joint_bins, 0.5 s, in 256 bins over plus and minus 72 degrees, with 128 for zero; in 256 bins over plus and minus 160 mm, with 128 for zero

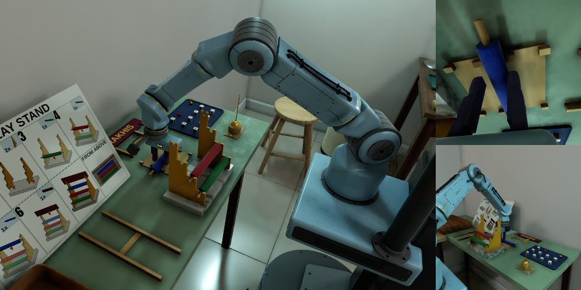R joints -28 53 -20 89 11 50 73, 616 160 34, 0 0 -100, 100 3 0, 29. Torso joints 495. Base. Camera 174 840 711, 27 -75 -61, -91 -41 9

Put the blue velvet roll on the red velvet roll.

128 129 129 128 129 126 128 101 128 128 128 128
